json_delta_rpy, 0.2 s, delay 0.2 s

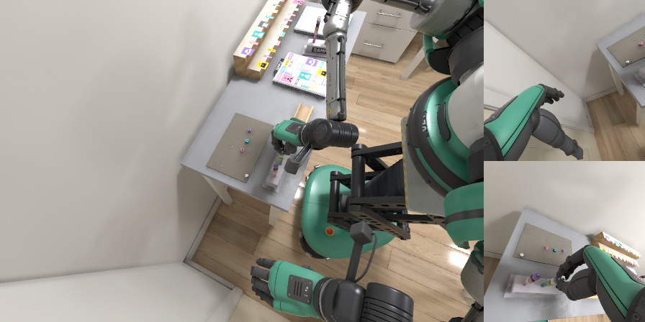R 402 34 961, 0 1 -100, 82 -57 0, 2, tips 15 38 124, 24 52 124, 6 57 126, -10 43 56, -22 42 51. L 356 347 1017, 0 0 -100, -100 0 0, 96, tips 15 12 123, 21 -106 124, 4 -106 125, -13 -107 122, -28 -104 102. Base. Camera 405 320 1537, 17 -36 -92, -97 -22 -10

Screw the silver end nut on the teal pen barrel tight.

{"right": {"rotation": {"roll": 0.0, "pitch": 0.0, "yaw": -0.2}, "grip": 0.06, "thumb": {"thumb_x": -0.2, "thumb_y": -1.5, "thumb_z": 0.1}, "index": {"index_x": 0.5, "index_y": 1.1, "index_z": 0.1}, "middle": {"middle_x": 0.1, "middle_y": 2.3, "middle_z": 0.5}}}
